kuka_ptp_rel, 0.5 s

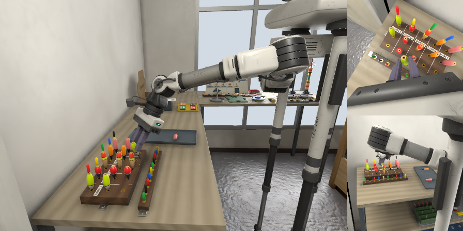R joints -73 109 103 102 99 56 -75, 804 251 141, 45 20 -87, 61 -78 14, 19. Torso joints 617. Base. Camera 657 866 457, 2 -95 -32, -100 -2 -2

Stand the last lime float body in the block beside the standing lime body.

PTP_REL {A1 -4.52, A2 -4.65, A3 4.64, A4 -1.67, A5 25.94, A6 -12.13, A7 0.02}
GRIP(13.9)
